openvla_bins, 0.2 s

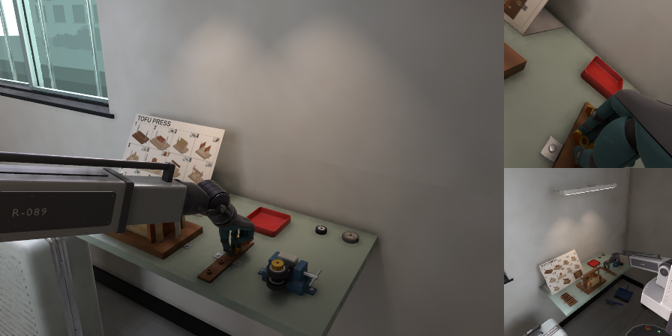R -52 221 1015, -2 93 36, 53 -29 80, 12, tips 15 33 123, 24 60 122, 6 60 124, -8 32 78, -18 32 70. Base. Camera 597, 2 -93 -36

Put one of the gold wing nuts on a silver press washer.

128 128 128 128 128 128 22 128 131 126 128 129 128 128 127 127 128 128 127 128 128 128 128 128 128
